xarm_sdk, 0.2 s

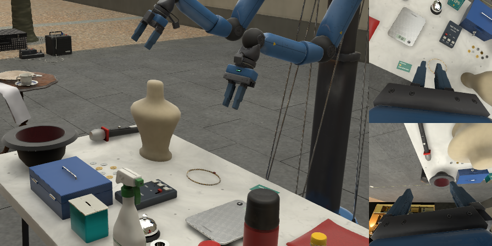R 675 -346 408, 56 -16 -81, 5 99 -16, 94. L 673 186 284, 47 9 -88, 30 -95 6, 25. Camera 1755 1366 762, -57 -75 -32, -80 60 1
right.set_servo_cartesian([675.4, -346.2, 407.7, -169.0, 34.0, -176.5])
right.set_gripper_position(850)
left.set_servo_cartesian([673.1, 185.8, 283.6, 176.1, -28.5, 19.5])
left.set_gripper_position(224)

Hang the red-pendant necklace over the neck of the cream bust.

right.set_servo_cartesian([673.9, -360.6, 408.7, -167.3, 38.2, -175.4])
left.set_servo_cartesian([670.5, 178.4, 251.4, 176.5, -36.0, 14.3])
